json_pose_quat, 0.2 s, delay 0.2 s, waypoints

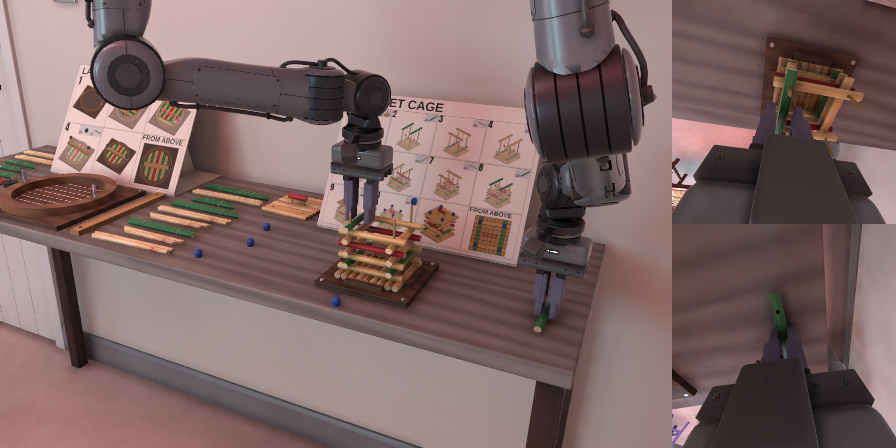R 291 -310 14, 0 0 -100, -5 -100 0, 12. L 287 18 115, 0 0 -100, 1 -100 0, 24. Base. Camera -629 -400 501, 83 42 -38, 46 -89 1
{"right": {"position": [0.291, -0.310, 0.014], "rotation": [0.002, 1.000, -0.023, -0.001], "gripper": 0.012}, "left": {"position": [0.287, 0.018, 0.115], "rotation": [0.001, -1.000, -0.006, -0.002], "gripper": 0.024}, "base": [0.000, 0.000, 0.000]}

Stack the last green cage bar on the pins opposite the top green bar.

{"right": {"position": [0.291, -0.310, 0.016], "rotation": [0.002, 1.000, -0.021, 0.000], "gripper": 0.000}, "left": {"position": [0.287, 0.018, 0.119], "rotation": [0.000, -1.000, -0.007, -0.003]}}
